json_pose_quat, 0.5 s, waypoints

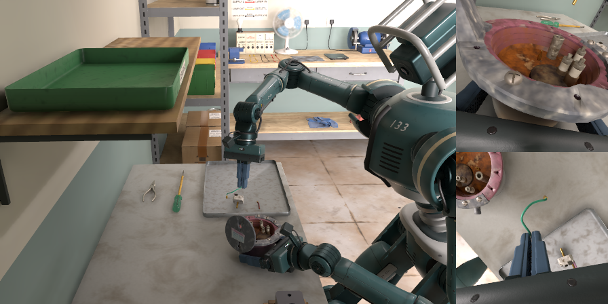R 473 -124 139, 7 21 -97, 90 -44 -3, 3. L 449 35 24, 70 -65 -29, -68 -74 2, 99. Base. Camera 568 956 703, -5 -92 -39, -100 5 -1
{"right": {"position": [0.473, -0.124, 0.139], "rotation": [0.072, -0.844, -0.525, -0.088], "gripper": 0.003}, "left": {"position": [0.449, 0.035, 0.024], "rotation": [0.223, 0.750, -0.287, 0.552], "gripper": 0.099}, "base": [0.000, 0.000, 0.000]}

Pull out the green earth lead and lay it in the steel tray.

{"right": {"position": [0.522, -0.230, 0.080], "rotation": [0.124, -0.779, -0.594, -0.158], "gripper": 0.000}, "left": {"rotation": [0.222, 0.750, -0.287, 0.552], "gripper": 0.089}}
